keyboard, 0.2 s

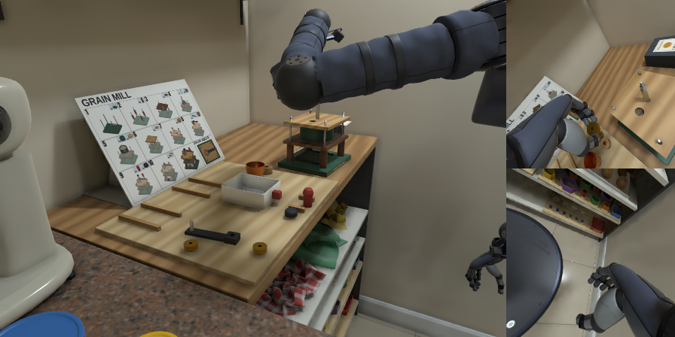R 780 820 1003, 24 93 -28, -61 37 70, 60, tips 15 9 125, 21 84 126, 4 85 125, -12 85 122, -28 87 109. L 103 178 1036, 0 100 0, 57 0 -82, 19, tips 15 -30 124, 24 -64 125, 6 -65 125, -10 -42 56, -22 -42 51. Camera 1308, 0 35 94, 100 1 0

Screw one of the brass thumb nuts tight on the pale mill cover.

R> x1 L> d6 w41 q3 x15
